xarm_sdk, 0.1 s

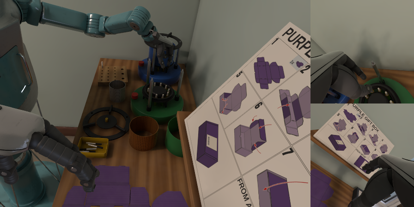R 524 -408 445, 29 0 -96, 96 0 29, 96, tips 15 -12 123, 21 106 124, 4 106 125. L 647 282 254, 21 -18 -96, -64 -77 0, 8, tips 15 -30 125, 15 -63 126, 6 -43 74. Base. Camera 654 -555 710, -3 78 -63, 99 12 10
right.set_servo_cartesian([523.6, -408.0, 445.2, 162.9, -0.1, 90.1])
right.set_gripper_position(850)
right.move_thumb(15.0, -12.0, 123.1)
right.move_index(21.2, 105.6, 124.3)
right.move_middle(4.1, 106.3, 125.3)
left.set_servo_cartesian([647.2, 281.7, 254.4, 180.0, -16.0, -39.6])
left.set_gripper_position(68)
left.move_thumb(15.2, -30.4, 124.6)
left.move_index(15.2, -62.9, 125.5)
left.move_middle(6.4, -43.4, 73.8)
base.move(0.0, 0.0, 0.0)

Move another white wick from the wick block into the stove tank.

right.set_servo_cartesian([523.4, -407.8, 445.3, 162.9, -0.1, 90.1])
left.set_servo_cartesian([603.6, 311.5, 262.3, 179.7, -14.0, -40.5])
left.set_gripper_position(67)
left.move_thumb(15.1, -30.6, 124.6)
left.move_index(14.7, -63.3, 125.3)
left.move_middle(6.3, -43.5, 74.0)
base.move(-0.1, 0.2, 0.0)
